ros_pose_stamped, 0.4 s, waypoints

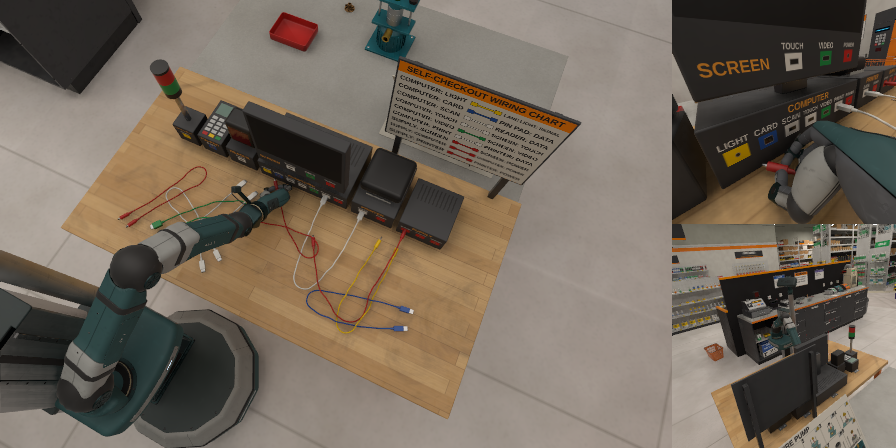R 135 713 847, -44 58 -68, 80 60 1, 0, tips 19 36 105, 19 58 107, 6 44 65. Base. Camera 573 274 2088, -16 31 -94, 90 45 0
pose: {position: {x: 0.1354, y: 0.7126, z: 0.8469}, orientation: {x: -0.408, y: -0.822, z: -0.179, w: 0.355}}
gripper: {position: 0.0000}
thumb: {thumb_x: 0.0186, thumb_y: 0.0363, thumb_z: 0.1053}
index: {index_x: 0.0193, index_y: 0.0577, index_z: 0.1068}
middle: {middle_x: 0.0061, middle_y: 0.0443, middle_z: 0.0650}
base: {forward: 0.0000, left: 0.0000, turn_left: 0.000}

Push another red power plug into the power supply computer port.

pose: {position: {x: 0.1587, y: 0.7020, z: 0.8810}, orientation: {x: -0.425, y: -0.800, z: -0.202, w: 0.371}}
thumb: {thumb_x: 0.0193, thumb_y: 0.0461, thumb_z: 0.0998}
index: {index_x: 0.0206, index_y: 0.0475, index_z: 0.1016}
middle: {middle_x: 0.0060, middle_y: 0.0455, middle_z: 0.0619}
base: {forward: -0.0001, left: 0.0000, turn_left: 0.000}
